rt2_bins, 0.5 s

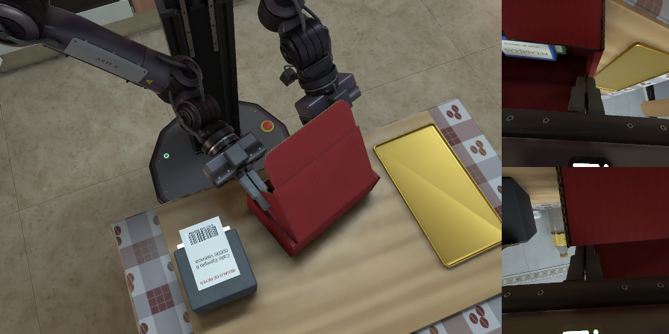R 389 3 110, 92 34 -19, -34 94 1, 2. L 325 184 115, 64 24 -73, -37 93 -1, 2. Base. Camera 624 -102 840, -39 12 -91, 31 95 0

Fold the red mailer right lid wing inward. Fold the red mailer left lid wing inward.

0 128 128 128 128 128 128 248 128 128 127 129 126 128 212 128 128 128
